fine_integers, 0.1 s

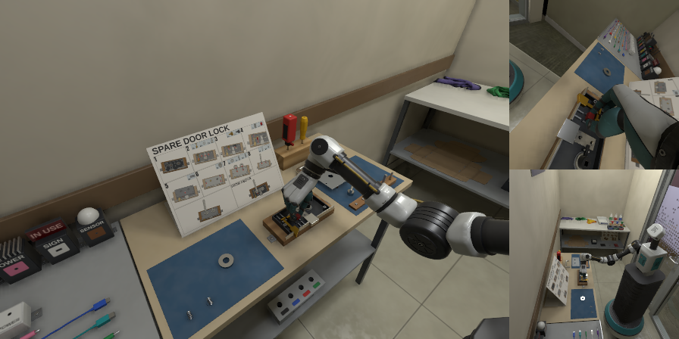R 570 -247 861, 0 0 -100, 27 96 0, 2, tips 15 35 124, 16 59 125, 6 45 63, -10 42 56, -22 41 51. Base. Camera 326 239 1452, 51 -60 -61, -77 -63 -3
56982,-24707,86143,4202,31104,-11,236,1524,3480,12438,1564,5933,12536,649,4499,6315,-1043,4233,5586,-2190,4139,5104,0,0,0

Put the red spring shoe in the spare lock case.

56933,-24716,85872,4076,31200,-158,0,1613,4315,12207,1678,5148,12302,642,4444,6333,-1065,4258,5550,-2116,4049,5177,0,-4,-1
